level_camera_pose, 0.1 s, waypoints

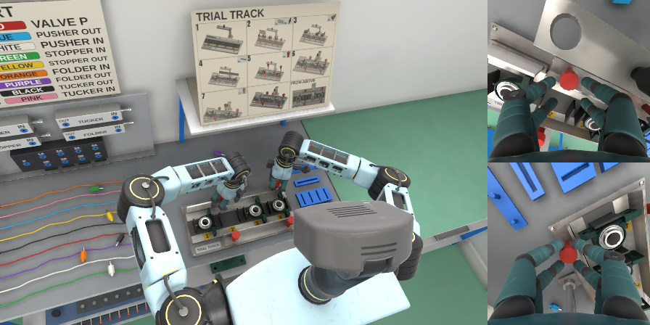R 279 1042 574, 2 100 -7, -13 -7 -99, 14, tips 19 -15 131, 19 15 131, -19 15 131, -19 -15 131. L 105 1043 497, 0 100 0, 73 0 69, 36, tips 19 26 131, 19 -26 131, -19 -26 131, -19 26 131. Base. Camera 1107, 13 84 52, 99 -15 0
R570761394502600493487493401014t500500500i500500500m500500500r500500500 L526761374500600500573500569036t500500500i500500500m500500500r500500500 B500500500

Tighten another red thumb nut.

R570761394502600494488494401015t500499500i500501501r500499500 L526761375500600500573500569036m500501500
